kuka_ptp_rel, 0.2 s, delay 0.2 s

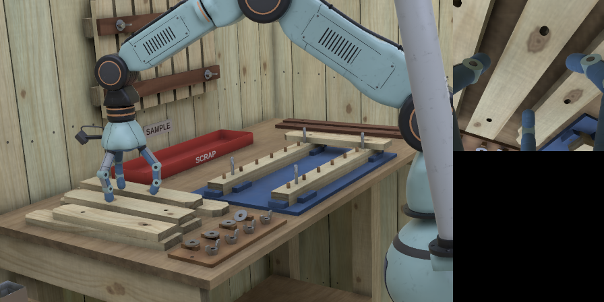R joints -12 36 73 -2 61 111, 567 126 58, -1 2 -100, -15 -99 -1, 91, tips 0 -54 147, 46 27 147, -46 27 147. Torso joints 167. Base. Camera -271 1234 467, 46 -86 -24, -89 -46 -6

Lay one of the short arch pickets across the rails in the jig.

PTP_REL {A1 0.01, A2 0.81, A3 0.39, A4 -0.01, A5 -1.19, A6 0.02}
GRIP(91.8)
